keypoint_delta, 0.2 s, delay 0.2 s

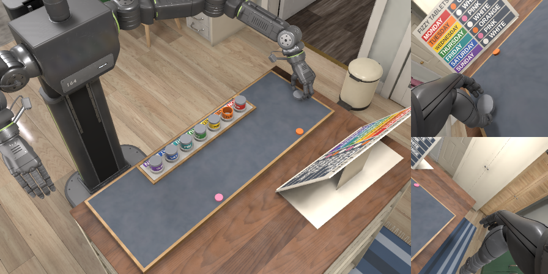R -410 795 533, 0 100 0, 67 0 -74, 81, tips 13 -10 103, 18 89 104, 3 90 105, -11 90 102, -24 88 86. L 302 1064 1052, 0 100 0, -58 0 81, 42, tips 13 -12 104, 20 -66 105, 5 -67 105, -9 -34 55, -18 -33 50. Camera 1106, -2 78 63, 100 3 0

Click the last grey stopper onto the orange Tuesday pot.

R500500500500500500500500500 L500508500505500494497500504t500499500i500501500m501506500r500500501l500500500
